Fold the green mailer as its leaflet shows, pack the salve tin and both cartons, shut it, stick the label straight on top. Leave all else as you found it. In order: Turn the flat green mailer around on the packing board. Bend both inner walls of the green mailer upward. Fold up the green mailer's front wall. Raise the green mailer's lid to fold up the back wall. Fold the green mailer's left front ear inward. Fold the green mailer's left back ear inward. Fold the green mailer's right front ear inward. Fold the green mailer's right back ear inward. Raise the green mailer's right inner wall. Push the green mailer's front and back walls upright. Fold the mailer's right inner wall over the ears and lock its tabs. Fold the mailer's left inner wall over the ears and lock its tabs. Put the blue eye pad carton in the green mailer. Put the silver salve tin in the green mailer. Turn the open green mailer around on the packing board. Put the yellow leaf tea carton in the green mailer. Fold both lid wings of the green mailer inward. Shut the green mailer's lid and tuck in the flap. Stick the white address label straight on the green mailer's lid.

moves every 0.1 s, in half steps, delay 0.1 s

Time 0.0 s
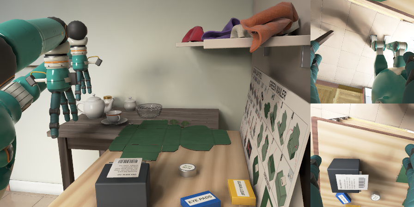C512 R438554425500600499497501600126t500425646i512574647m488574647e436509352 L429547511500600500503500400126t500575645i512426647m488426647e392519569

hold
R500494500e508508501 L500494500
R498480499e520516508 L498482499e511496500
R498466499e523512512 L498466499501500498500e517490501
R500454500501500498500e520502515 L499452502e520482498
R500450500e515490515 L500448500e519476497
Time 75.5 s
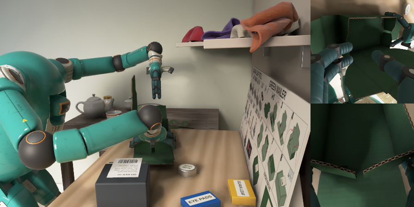C512 R496593485502564577600498499126t500417641i512571646m488570647e428564407 L499555549500577436500436423029t500524646i512477647m488478647e449528633

Rt500511505i500499501m500485502 L488524621464500501500
Rt500509504i500499500m500488502 L491544604472500500500
Rt500508504i500501500m500489502 L496574565484500500500
Rm500490502 L498596527
Rt500507504i500501500m500491502 L498598498
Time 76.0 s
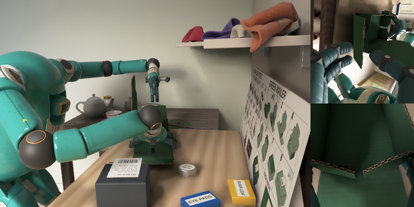C512 R495593485502564577600498499126t500416641i512574646m488570646e428564407 L498563574501557418500418443030t500524646i512477647m488477647e428536652

Rt500507503 L500586486
Rt500507503m500492502 L498568476
Rt500506503i500500499 L500550472
L499526482
Rt500506503 L501508494
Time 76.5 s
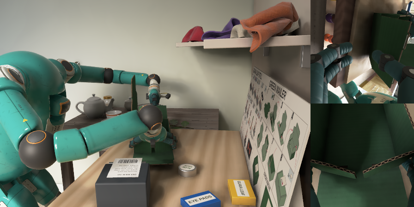C512 R495593485502564577600498499126t500416641i512576645m488571645e428564407 L497585569501557418500418443030t500524646i512477647m488477647e429546650

Ri500500501m500490502
Rm500491502
hold
Rt500508504i500496502m500489503
Rt500507504i500496501m500490503 L498498500
Ri500498500m500491502 L496498499
Rt500506503
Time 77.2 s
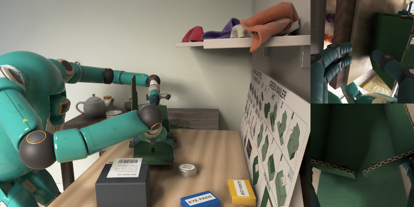C512 R496593485502564577600499499126t500416641i512576646m488571645e428564407 L497585569501557418500418443030t500524646i512477647m488477647e429546649

L500500500
Ri500501500m500492502
hold
L498502486496500501500e504500497
Rt500507503i500498501m500491502 L494504460490502500500
L491504441486502500500
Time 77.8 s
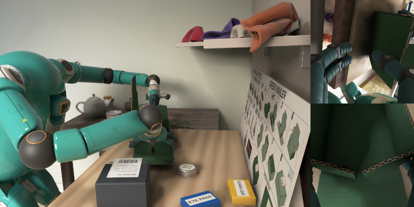C512 R495593485502564577600499499126t500416641i512577645m488571645e428564407 L497585568501556417501417444030t500524646i512477647m488477647e429546649

L494502432484500500500
L496492432488500500500
L498480434
L500474435498500500500
Rm500490503 L500474435
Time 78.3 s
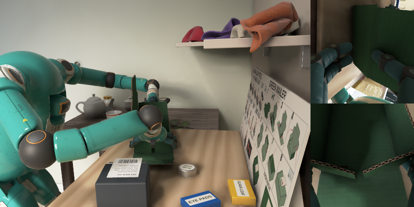C512 R496593485502564577600499499126t500417641i512576645m488571645e428564407 L495583550500547412500412453030t500524645i512477647m488477647e434552645

L500480445506500501500
L500486458518500499500
L498496470532500499500t500503501
Ri500497501 L497500478544500499500t500504501
L498504484551500501500
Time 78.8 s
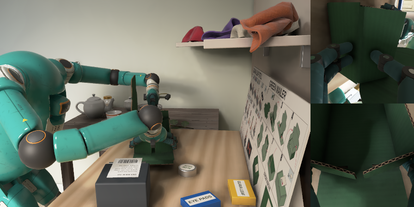C512 R496593484502564576600499499126t500416641i512576645m488571645e428564407 L495578538500555416500416445027t500522645i512477647m488477647e442546639

Rt500507504 L498506486555500502500e551436448
Rm500489503 L498508488557500502500t500501501e551440438
Ri500497501 L498510488555500500500
L498512488555500500500
Ri500498501 L499512490557500500500
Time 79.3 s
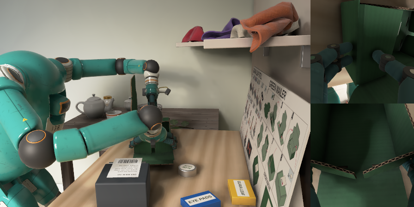C512 R496593484502564577600499499126t500416641i512575645m488571645e428564407 L495580534500589455500455411031t500525646i512477647m488477647e455531625

Ri500499501m500490503 L499514492555500500500
Rt500507503i500500501m500491502 L497518494549500501500
Ri500498501 L497526496536500501500
L498538500522500501500
Ri500498501 L499544504512500500500
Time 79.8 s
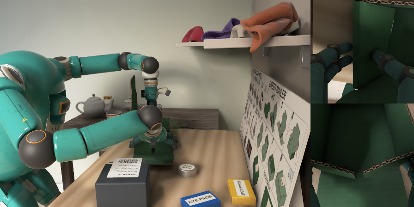C512 R496593484502564577600499499126t500416641i512577645m488571645e428564407 L494583533500600496500496400030t500525646i512477647m488477647e464524604

L499542506508500501500
Ri500498501 L499532504506500501500t500499500
Ri500497501 L498516502
Rm500491503 L501506504i500506500m500506500
L501502506
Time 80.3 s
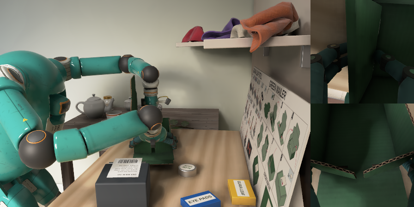C512 R496593485502564577600499499126t500416640i512577645m488571645e428564407 L494591533500600503500503400032t500526646i512477647m488477647e465527601

Rm500490503 L499502508i500506500
Rt500507504i500496502m500489503 L499502508t500498499i500506499m500506499
Rt500508504i500495502m500488503 L501500508i500506499m500506499
L501500508i500506500m500505500
Rt500508504m500489503 Li500505500m500505500
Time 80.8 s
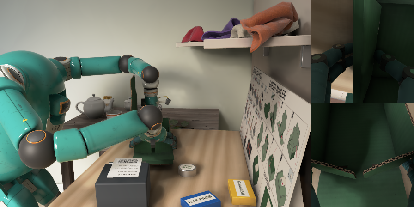C512 R496593485502564577600498499126t500416640i512576645m488571645e428564407 L494592535500600503500503400025t500526646i512484647m488484647e465527602

Ri500497501 Lt500499499i500505500m500504500
Ri500498501m500490503 L500498502i500501500m500505500
Rt500507504 Lt500486496i500509496m500508497
Lt500473490i500518491m500516492
Ri500498501 L500498500494500501500t500465484i500524487m500523487
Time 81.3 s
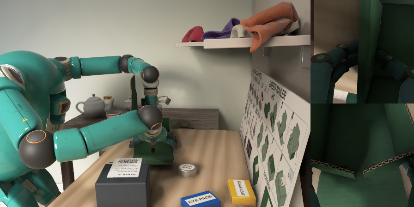C512 R496593485502564577600499499126t500416640i512576645m488571645e428564407 L494592536500600504500504400019t500526645i512490647m488490647e465527603

Rm500491502 L500496500484500500500t500476488i500522488m500521488
Ri500499500 L500496502478500499500t500478489i500524488m500523488
L499494504476500500500
Rt500507503m500492502 L498494502476500500500t500477488i500523488
Ri500498501m500491503 L498496502480500501500i500522488m500521489
